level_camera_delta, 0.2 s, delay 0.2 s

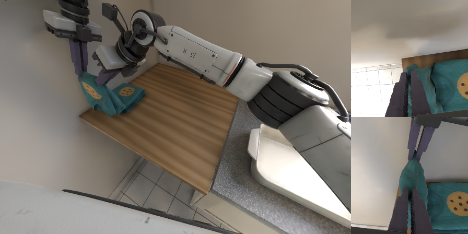R -257 224 365, -77 61 19, 44 29 85, 6. L -356 220 420, -37 92 -16, 45 33 83, 6. Base. Head 12 49. Camera 403, 0 75 66, 100 0 0

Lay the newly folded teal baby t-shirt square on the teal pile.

R515502527506502500501 L515502528503501500499 B500500500
